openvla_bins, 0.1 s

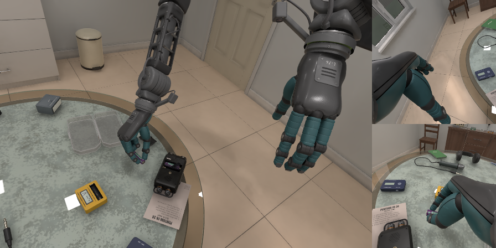R -132 98 642, 14 92 38, -75 35 -56, 1, tips 16 35 124, 17 58 125, 7 45 63, -10 44 56. L 162 19 380, -17 72 67, 22 -63 74, 96, tips 15 12 123, 21 -106 124, 4 -106 125, -13 -107 122. Camera 620, 16 -73 -67

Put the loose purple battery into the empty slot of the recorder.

132 128 130 129 119 119 1 128 128 128 128 128 128 128 128 128 128 128 128 128 128 128 128 128 128 255 128 128 128 128 128 128 128 128 128 128 128 128
